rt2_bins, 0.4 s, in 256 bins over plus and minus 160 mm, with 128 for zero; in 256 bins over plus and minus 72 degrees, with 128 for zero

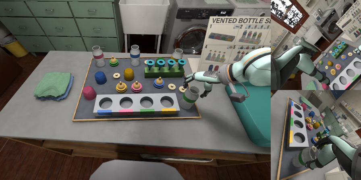R 434 -207 120, 0 0 -100, 65 76 0, 56, tips 13 5 104, 18 74 105, 3 74 105. L 405 2 453, 0 0 -100, -100 0 0, 81, tips 13 10 103, 18 -89 104, 3 -90 105. Base. Head 3 45. Camera 152 3 493, 59 4 -81, 6 -100 -1

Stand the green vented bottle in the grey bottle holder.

0 128 128 128 128 128 128 165 128 140 128 128 116 128 128 117 128 128 128 128 128 128 128 0 128 128 128 128 128 128 128 128 128 128 128 128 128 128
